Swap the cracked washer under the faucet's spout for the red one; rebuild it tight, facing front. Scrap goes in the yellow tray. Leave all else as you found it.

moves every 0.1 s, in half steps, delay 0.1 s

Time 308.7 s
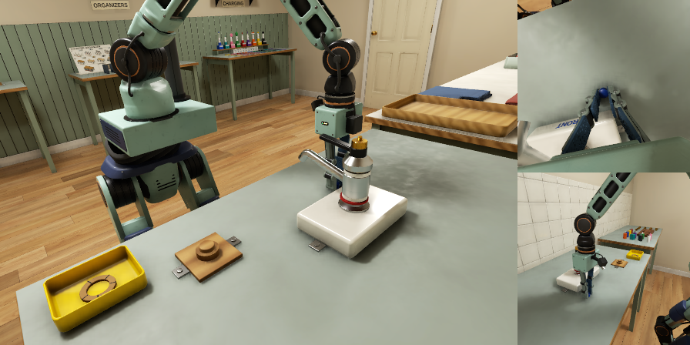C526 R542587412500600500576500565019e486453437

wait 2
R500474500
R500446500
R500418500
R500402500
R500394497
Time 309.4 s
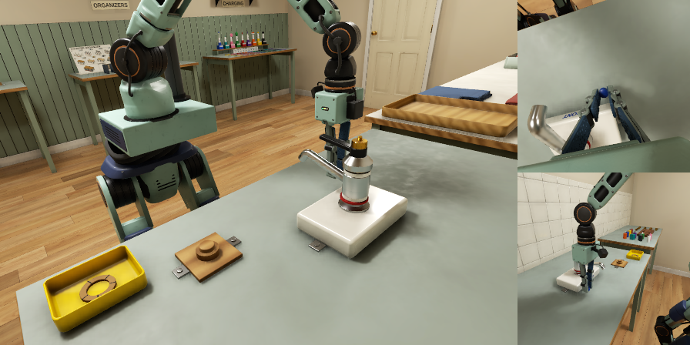C526 R542574412501600500576500565019e478446439

R500394493
R500398480
R500406464
R499416442
R500430424
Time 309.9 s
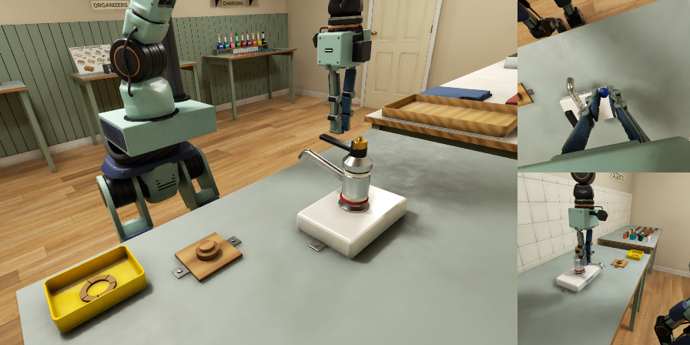C526 R542546406500600500576500565019e469439440

R501450410
R503468401
R502486403
R501500417
R500514447
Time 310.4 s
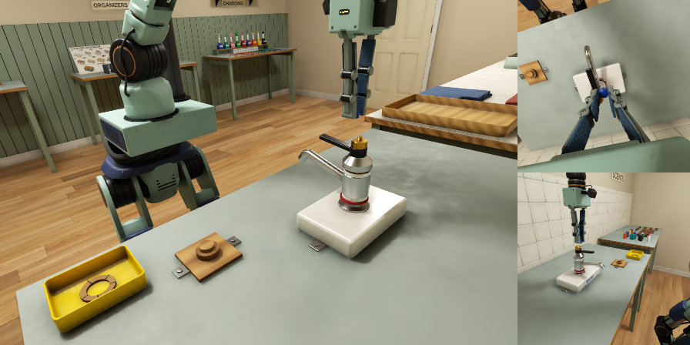C526 R542536381500600500576500565019e473445428

R501526478
R502520494
hold
hold
hold
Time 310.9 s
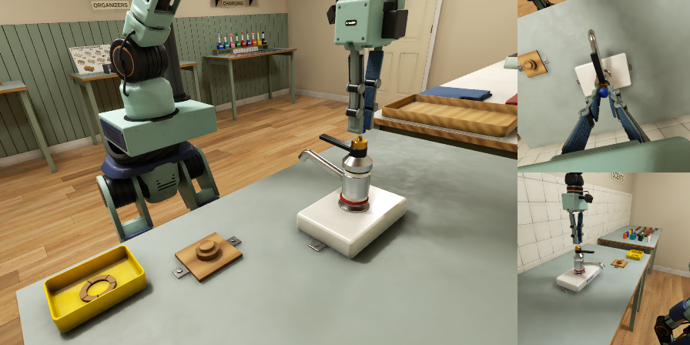C526 R542539376500600500576500565019e474446427

R502510501
R502520501
R502524501
R502522501
R500522503
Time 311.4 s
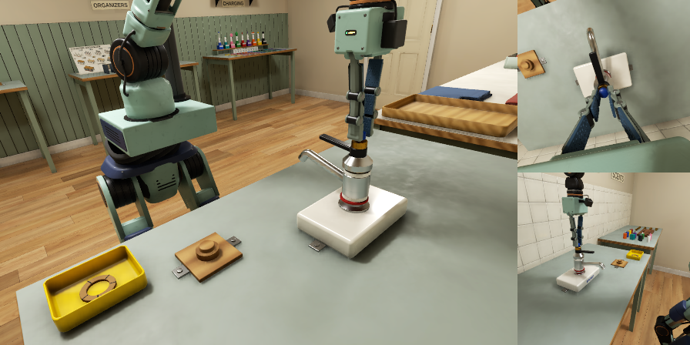C526 R543543376500600500576500565019e475447426

R500526503
R500528503
hold
hold
R500518503
R500510503
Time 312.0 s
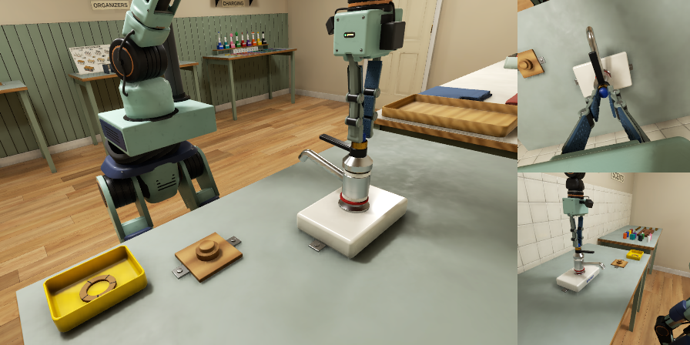C526 R543543376501600499576500565019e475447426

R500502503
R500496503
R500494503
hold
hold
R500494503500500500521
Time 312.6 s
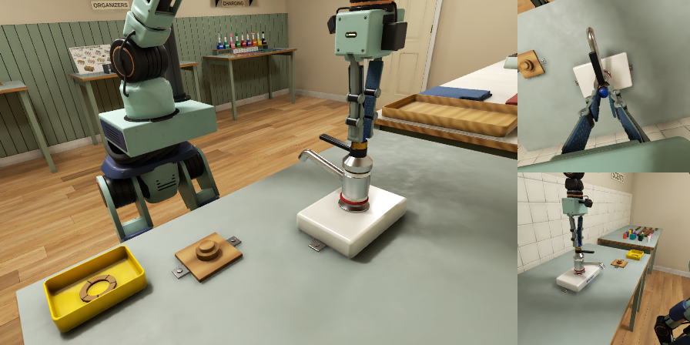C526 R543543376500600500576500565019e475447426

hold
hold
hold
R498500499
hold
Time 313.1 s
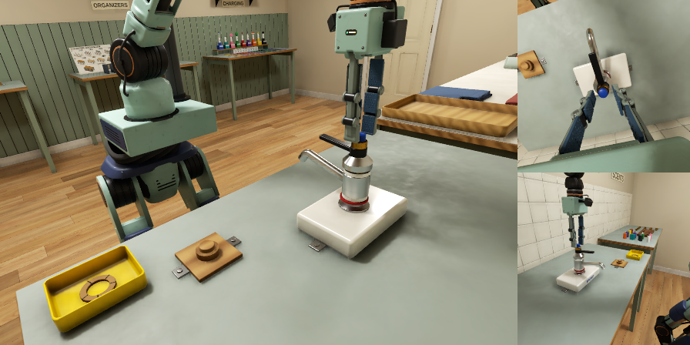C526 R543542376500600500576500565040e475447426

R500488500
R500466500
R495440506
R486422515
R472426529
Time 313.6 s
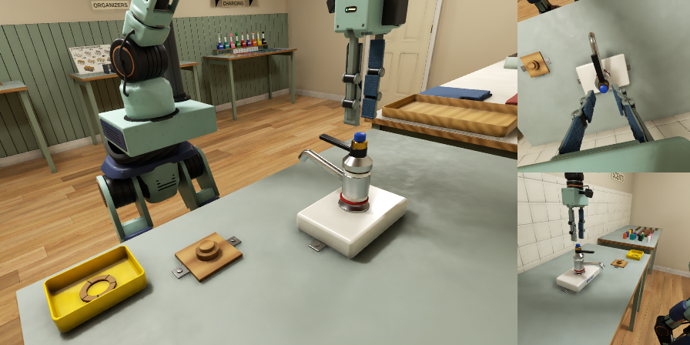C526 R541531378500600500576500564040e471444429

R457442546
R455460551
R464472540
R479486524
R493496510
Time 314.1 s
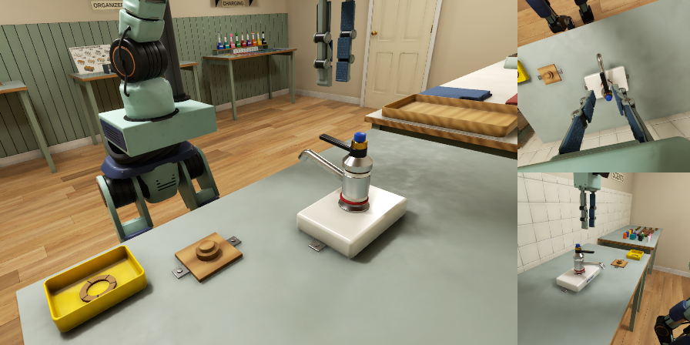C526 R532520388500600499576500565040e459435437

hold
hold
hold
hold
hold
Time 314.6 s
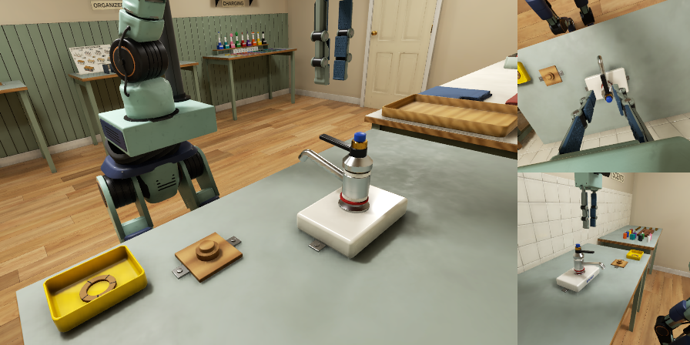C526 R532520388500600500576500565040e459435437

hold
hold
hold
hold
hold
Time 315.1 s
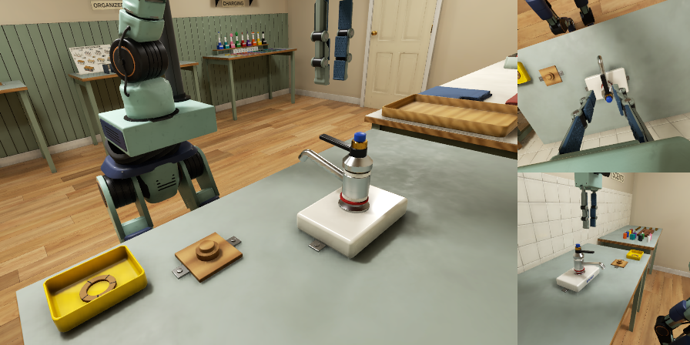C526 R532520388500600500576500565040e459435437

done
